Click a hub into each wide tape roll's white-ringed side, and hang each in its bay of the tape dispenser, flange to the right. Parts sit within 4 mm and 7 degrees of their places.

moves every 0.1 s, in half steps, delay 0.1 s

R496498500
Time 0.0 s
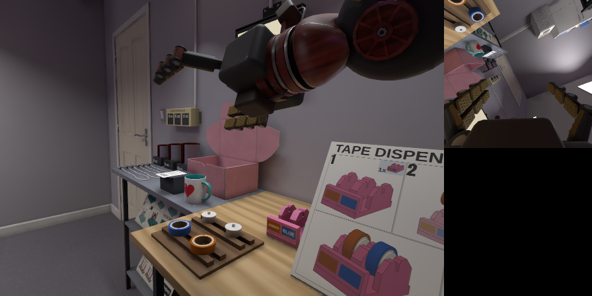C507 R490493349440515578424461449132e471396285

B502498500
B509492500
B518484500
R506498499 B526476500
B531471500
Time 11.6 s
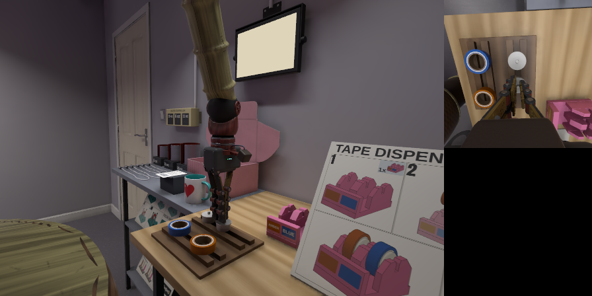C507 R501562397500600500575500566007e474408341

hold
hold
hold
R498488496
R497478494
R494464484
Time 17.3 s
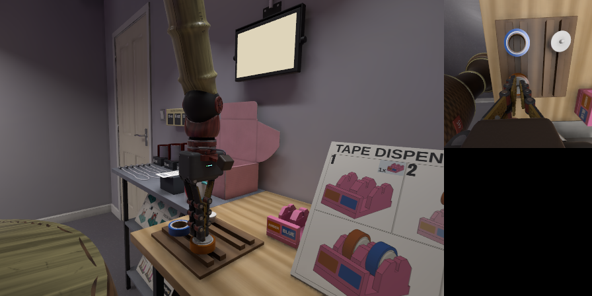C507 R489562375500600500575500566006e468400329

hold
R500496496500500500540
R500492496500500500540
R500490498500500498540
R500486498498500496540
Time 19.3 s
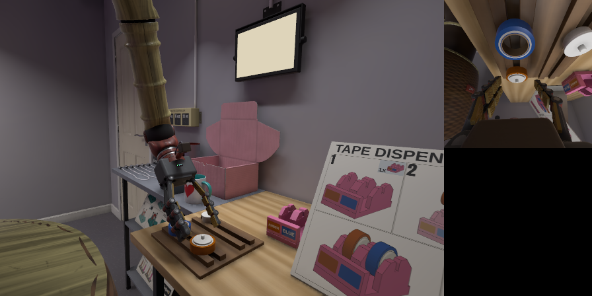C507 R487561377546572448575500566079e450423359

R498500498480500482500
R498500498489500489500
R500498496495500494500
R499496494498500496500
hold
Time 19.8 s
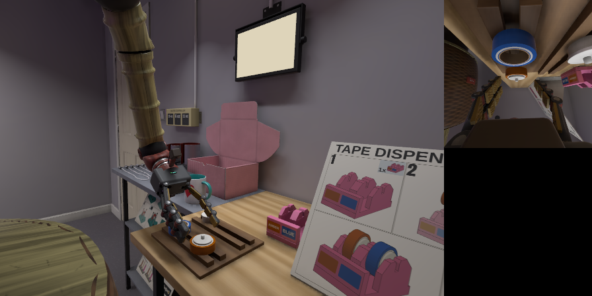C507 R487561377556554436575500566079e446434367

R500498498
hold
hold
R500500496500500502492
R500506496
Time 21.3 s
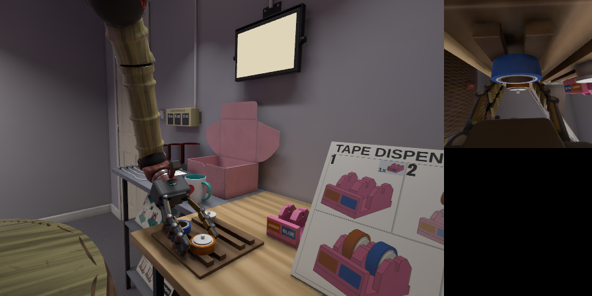C507 R487569377556553436575500566071e446440369

R500496496500500500460
hold
hold
R500498498500500500460
R500498498500500500460
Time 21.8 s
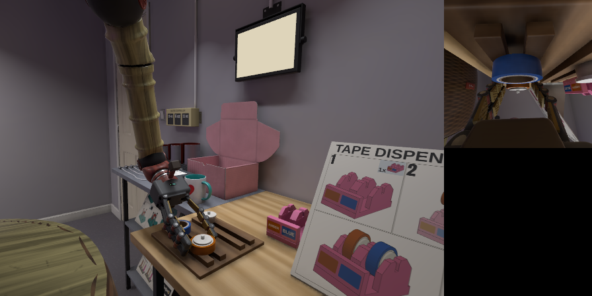C507 R487569377556553436575500566062e446440369

R500498498500500500490
R500498498502500500490
R500498498502500500490
hold
hold
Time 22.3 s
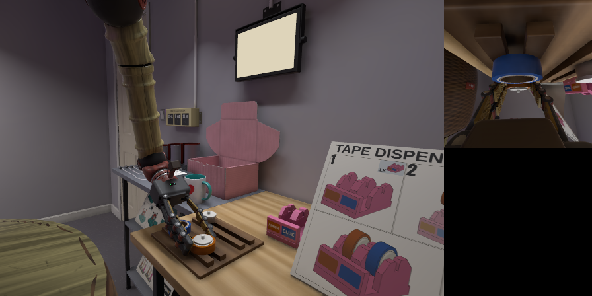C507 R487569377556553436575500566056e446440369

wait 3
R502490498
R504482502502500502500
R513468511505502510500
R522458522508506515500
R536452541512508523500
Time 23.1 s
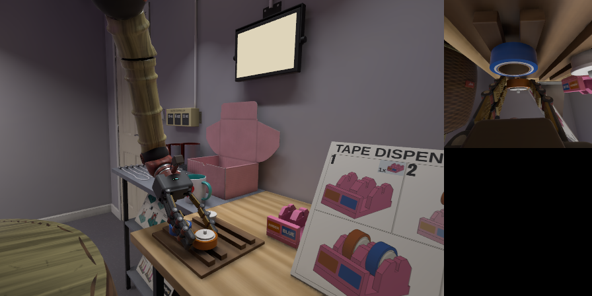C507 R488565378553556437576502565056e447437368

R547456550517510529500
R551462553519510532500
R551466551519510534500
R551470551521510532500
R551470549521508532500
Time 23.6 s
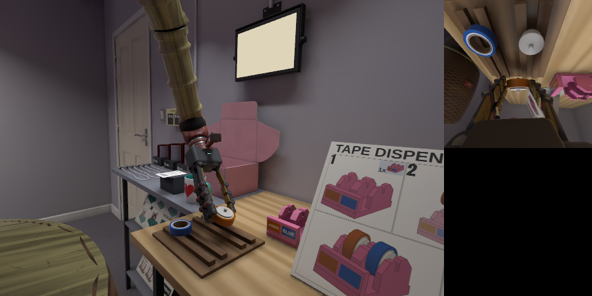C507 R499556390532575442579512560056e462425361

R551474547521508532500
R553474545523508532500
R552478543523508532500
R552478539525508530500
R552480535525508530500
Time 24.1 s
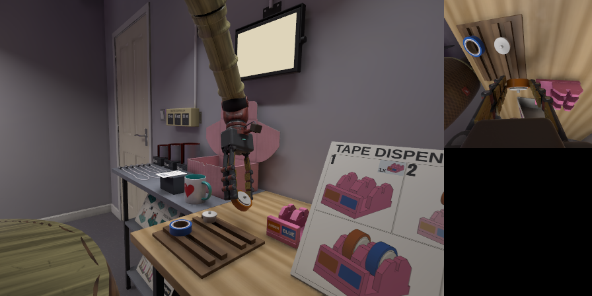C507 R515550404501591459578525558056e478421356

R553478533525508530500
R553482527525508530500
R555484525525508530500
R556486517525508528500
R559486510527508528500
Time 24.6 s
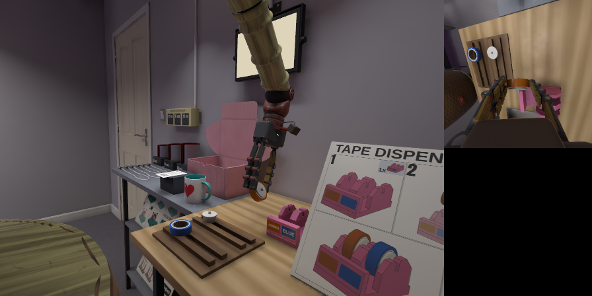C507 R529545413475595481575532559056e493424351

R560488502527508528500
R564490494527508528500
R565496486529508527500
R564500480529510525500
R558504476526510522500
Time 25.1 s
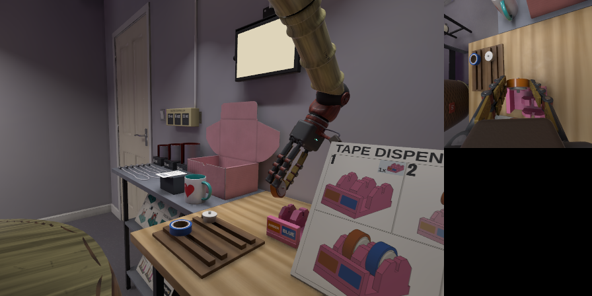C507 R546544413452588506571534562056e511431344

R548506477522508518500
R529510483513504513500
R513514491507502505500
R502512496
R498506498
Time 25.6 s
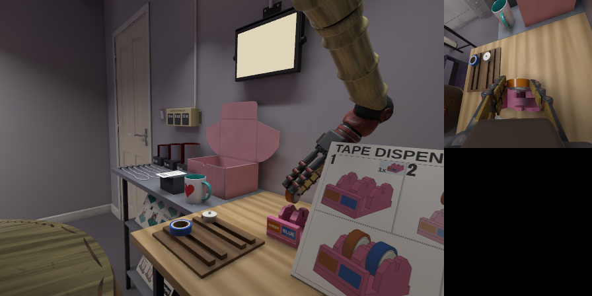C507 R555547409443580520570534563056e522439337

hold
R498498496
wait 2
R500498496
R500502496500500502500
R501506494
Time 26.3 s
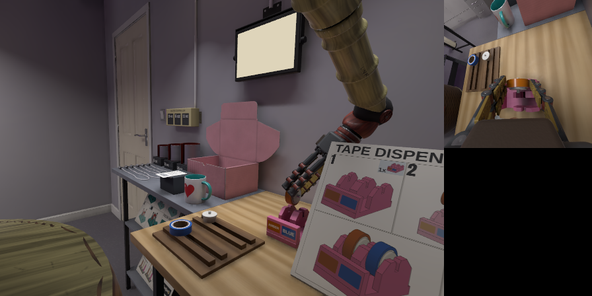C507 R555548409443580520570534563056e522440337

R501512494498502502500
R500516496
R496518500
R496520500
R498526498
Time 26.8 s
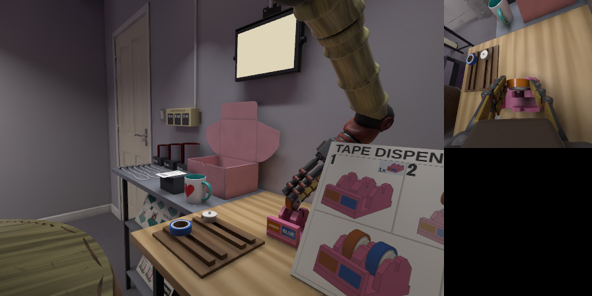C507 R555552408442579520570536562056e523443338

R498528498
R500524498
R500514498
R498506496
R498504496
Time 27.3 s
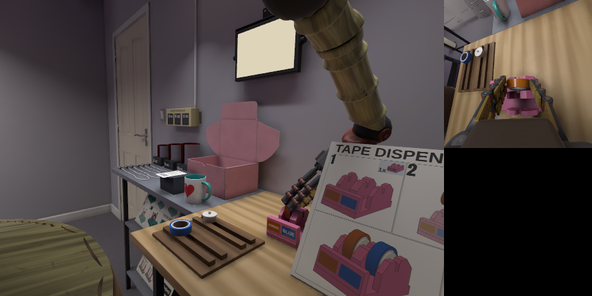C507 R555558409442579520570535562056e524448339

hold
hold
R498502496498500500514
hold
R498494498
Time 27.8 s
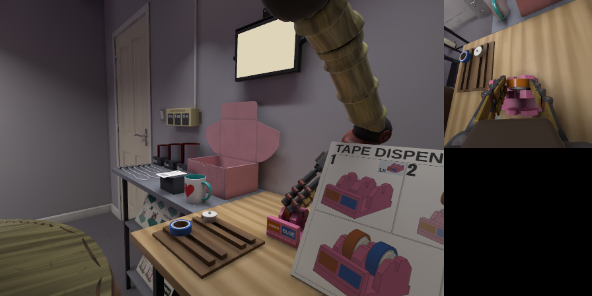C507 R555560409442579520570535562056e524448339

hold
hold
hold
R500492496
R502482496
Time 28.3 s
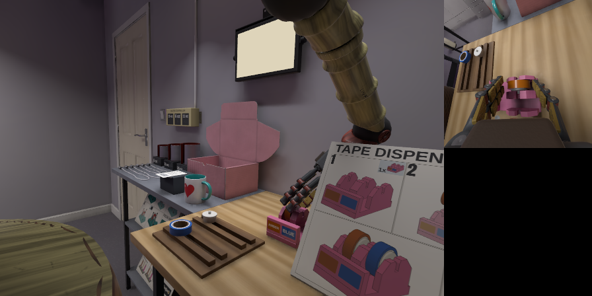C507 R555559409442579520570535562070e524448339

R500466498500498498500
R496452500500498496500
R481446510497498492494
R456450522493496487500
R433464531490492479500
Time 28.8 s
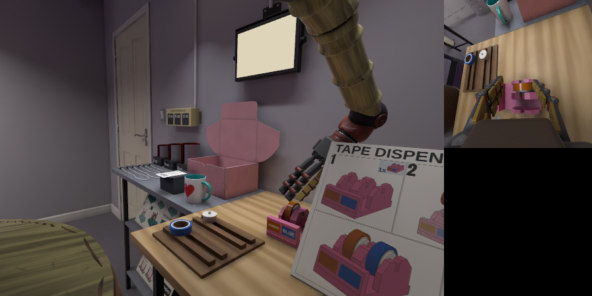C507 R553550410445582518571533562070e521441339

R417478532489492473500
R408490523489492473500
R405496511489494473500
R403500499489496473500
R401502491491498473500
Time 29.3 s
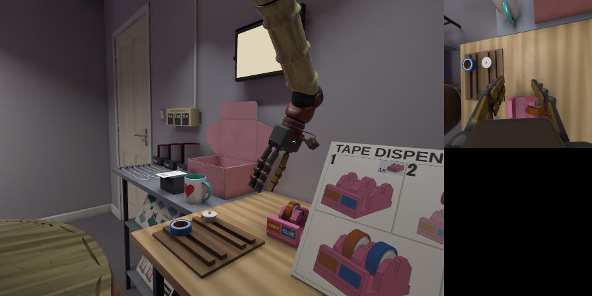C507 R533547417463593507573524564064e502424344

R400504485493498473500
R402504479496498474500
R403504475496498476500
R403506473498498476500
R411508474498496480500
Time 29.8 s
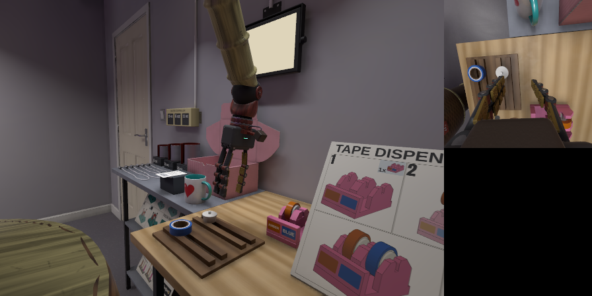C507 R505549413488599501576508564064e479410343

R425508477498496484500
R450510485499498490500
R475514490499500494500
R491512493
R498508496
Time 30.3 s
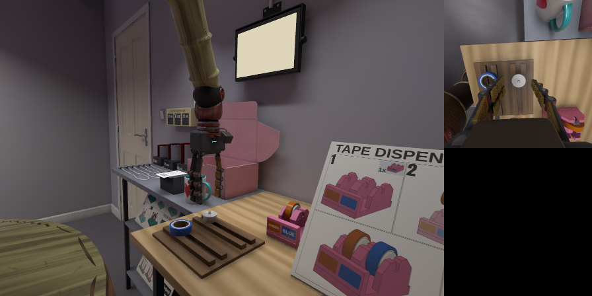C507 R490553410500600500576500565064e467406342

R500502496
hold
hold
hold
hold
R500502498500500500464
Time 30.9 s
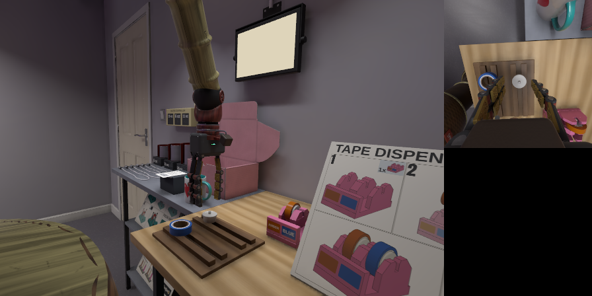C507 R490554410500600500576500565064e467407342

R502510498
R502520498
R504524498
R504524496502498500500
R502518496
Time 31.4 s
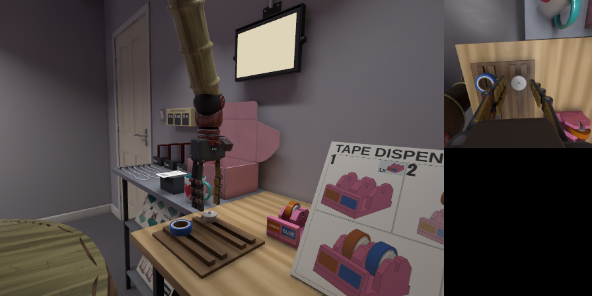C507 R491558410500600500576501565052e468409345

R500510496
R500504498
hold
hold
R500496498500500500472
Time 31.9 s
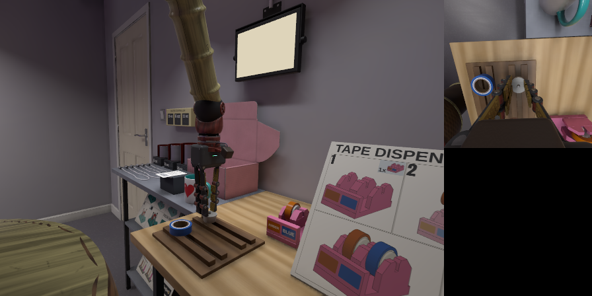C507 R491562410500600500575500566028e468411346

hold
hold
hold
hold
hold
hold
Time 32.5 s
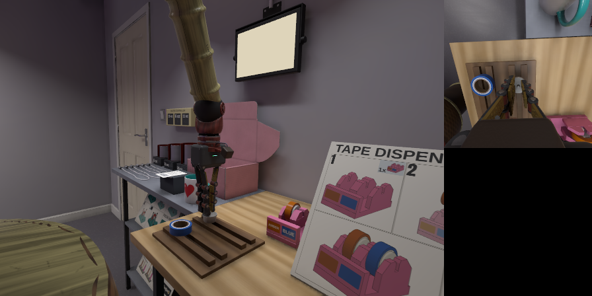C507 R491562410500600500575500566011e468411346

hold
hold
hold
hold
hold
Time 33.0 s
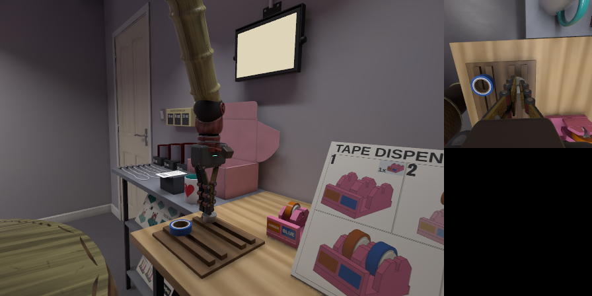C507 R491562410500600500575500566006e468411346

R500488496
R497478494
R491462489
R480452480
R467452469
R456460458
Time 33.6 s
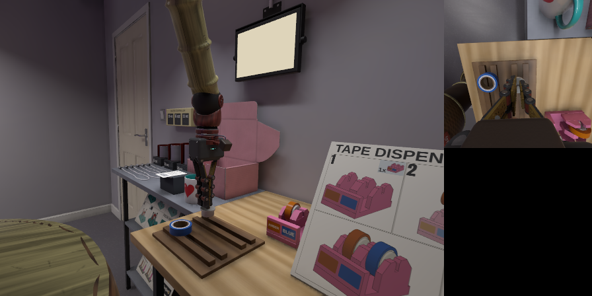C507 R490557409500600500575500566006e466407342

R447474449
R443484447498502500500
R449496453
R462502463
R478506478
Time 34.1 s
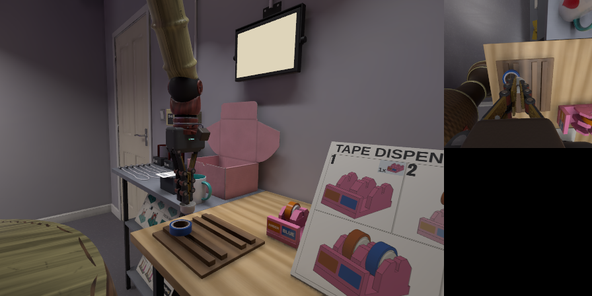C507 R476550397501600500576499565006e458399333

R491508491500500500500
R500508496
R500506496
R500500496
hold
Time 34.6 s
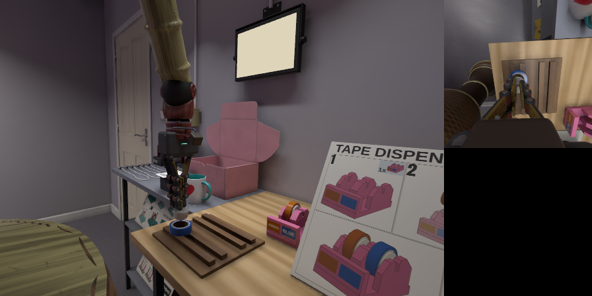C507 R473553394500600500576500565006e457399333

hold
R500502498
R500508498
R500518496
R500524496502498502500
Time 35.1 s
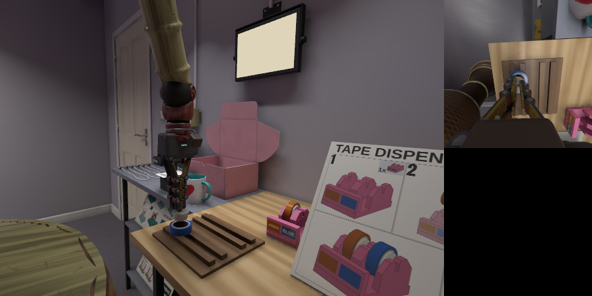C507 R473553394500600500576500565006e458400334

R500526496
R500524498
R500522498
R500520496
R500518496
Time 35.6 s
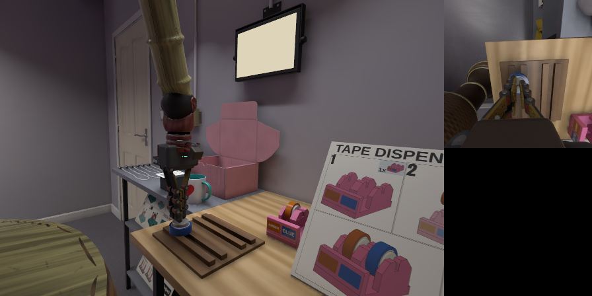C507 R473561394500600500575500566006e459404338

R500520496
R500524496
R500526496
R500524496
hold
